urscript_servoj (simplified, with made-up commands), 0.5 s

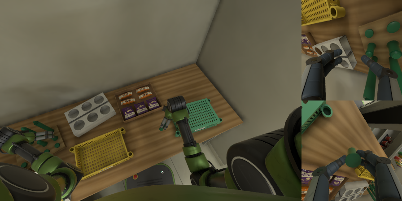R joints -8 -10 114 -3 -87 -142, 385 -131 169, -30 32 -90, -82 39 41, 20, tips 0 -18 144, 12 19 146, -12 19 146. L joints 54 12 86 1 -77 -136, 414 573 152, 29 -39 -87, 1 91 -41, 45, tips 0 32 145, 12 -31 146, -12 -31 147. Torso joints 783. Base. Camera 99 -8 973, 50 -7 -86, -14 -99 0
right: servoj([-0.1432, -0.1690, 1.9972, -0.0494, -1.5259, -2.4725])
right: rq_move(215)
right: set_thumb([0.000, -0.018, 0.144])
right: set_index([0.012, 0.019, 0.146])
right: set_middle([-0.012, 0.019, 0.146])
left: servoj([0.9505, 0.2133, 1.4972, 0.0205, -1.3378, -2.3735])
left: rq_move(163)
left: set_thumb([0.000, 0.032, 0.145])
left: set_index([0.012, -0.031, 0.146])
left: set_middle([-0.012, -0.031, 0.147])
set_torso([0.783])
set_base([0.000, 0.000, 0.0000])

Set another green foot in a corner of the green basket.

right: servoj([0.0405, -0.4326, 2.1483, -0.1063, -1.1070, -2.9335])
right: rq_move(246)
right: set_thumb([0.000, 0.001, 0.136])
right: set_index([0.012, 0.000, 0.139])
right: set_middle([-0.012, 0.000, 0.138])
left: servoj([1.0313, 0.2371, 1.3300, 0.0437, -0.7997, -2.6831])
left: set_thumb([0.000, 0.031, 0.145])
set_base([0.000, 0.000, 0.0002])
